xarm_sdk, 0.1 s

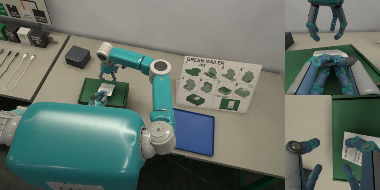R 509 -9 991, 15 -1 -99, -66 74 -11, 66, tips 0 -40 123, 39 0 123, 0 39 123, -40 0 123. L 391 4 972, 95 -29 -11, -12 -68 72, 0, tips 0 7 123, 7 0 123, 0 -6 123, -7 0 123. Base. Camera -297 -189 1983, 57 -1 -82, 7 -100 6
right.set_servo_cartesian([509.4, -8.9, 991.0, -173.9, 5.9, -137.6])
right.set_gripper_position(442)
right.move_thumb(0.0, -39.6, 123.0)
right.move_index(39.2, 0.0, 122.6)
right.move_middle(0.0, 39.4, 122.9)
right.move_ring(-39.6, 0.0, 122.9)
left.set_servo_cartesian([391.0, 3.5, 972.1, 98.9, -43.1, 67.1])
left.set_gripper_position(0)
left.move_thumb(0.0, 6.7, 122.7)
left.move_index(6.7, 0.0, 123.0)
left.move_middle(0.0, -6.1, 122.7)
left.move_ring(-6.7, 0.0, 122.6)
base.move(0.0, 0.0, 0.0)

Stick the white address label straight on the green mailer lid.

right.set_servo_cartesian([503.9, -8.8, 980.5, -173.9, 5.9, -137.4])
right.set_gripper_position(443)
right.move_index(39.5, 0.0, 122.7)
right.move_middle(0.0, 39.7, 122.9)
right.move_ring(-40.0, 0.0, 123.0)
left.set_servo_cartesian([391.3, 4.5, 963.5, 107.5, -40.3, 61.4])
left.set_gripper_position(4)
left.move_thumb(0.0, -3.0, 116.9)
left.move_index(-9.3, 2.0, 113.0)
left.move_middle(1.0, 10.9, 111.7)
left.move_ring(8.2, 0.0, 112.8)
base.move(0.1, 0.0, 0.0)
